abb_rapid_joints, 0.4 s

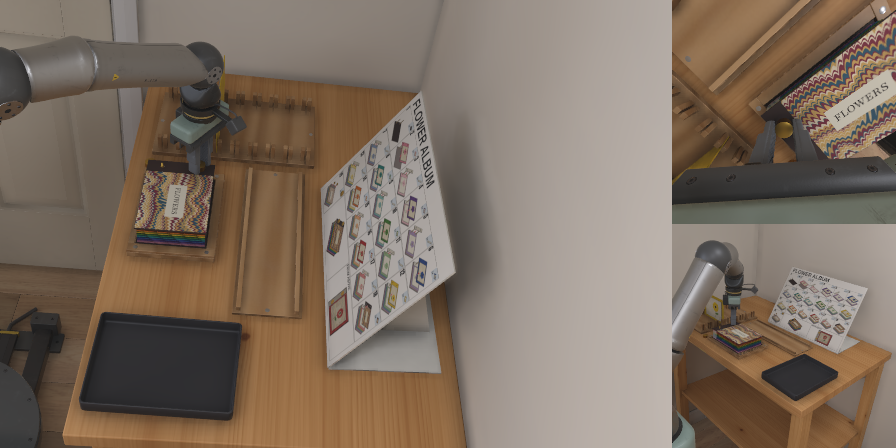R joints -1 33 40 88 -22 67 -101, 524 266 64, 0 0 -100, -55 -83 0, 21. Torso joints 331. Camera 633 -842 1093, 10 69 -72, 99 -1 13
MoveAbsJ [-1.4,33.0,39.8,87.8,-22.3,67.2,-101.1], vmax, fine, tool0;
g_MoveTo 20.7;
Set_torso [330.8];

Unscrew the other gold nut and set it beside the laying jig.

MoveAbsJ [5.3,36.9,51.2,87.8,-30.0,69.7,-147.9], vmax, fine, tool0;
g_MoveTo 0.0;
